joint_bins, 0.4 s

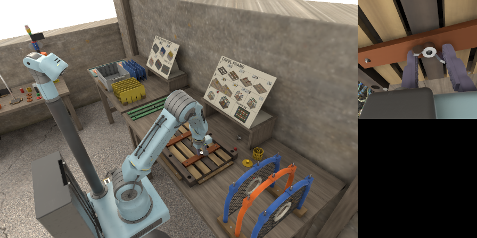R joints 13 37 30 119 -44 38 -56, 494 75 64, -1 0 -100, 100 -4 -1, 34. Torso joints 496. Base. Camera -10 -622 950, 39 70 -60, 84 -54 -8

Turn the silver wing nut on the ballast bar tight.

116 126 114 127 144 122 177 119 128 128 128 128
